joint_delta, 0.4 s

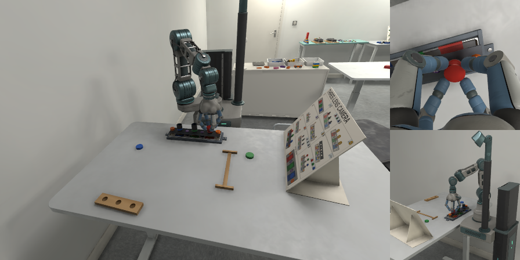R joints 64 -108 -4 129 0 55 13, 330 35 75, 0 0 -100, 87 49 0, 35, tips 0 -28 157, 27 0 156, 0 26 156, -27 0 156. Torso joints 577. Base. Camera 1165 189 568, -82 -23 -52, -23 97 -7

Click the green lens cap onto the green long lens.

R459521500430501569497512t500494501i506500501m500507501r494500501
